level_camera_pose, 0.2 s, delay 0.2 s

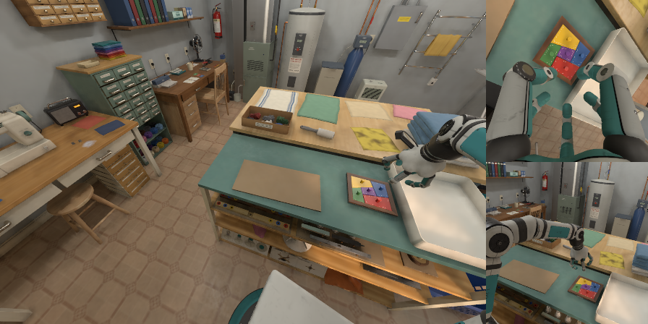R 572 444 387, 24 91 33, 80 0 -60, 60, tips 0 -38 147, 36 -12 147, 22 31 146, -22 31 146, -36 -11 146. Base. Camera 702, 0 71 70, 100 0 0
R643611347524591533580500440060t500500500i500500500m500500500r500500500l500500500 B500500500

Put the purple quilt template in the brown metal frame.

R643610347524591533580500440060m500501500
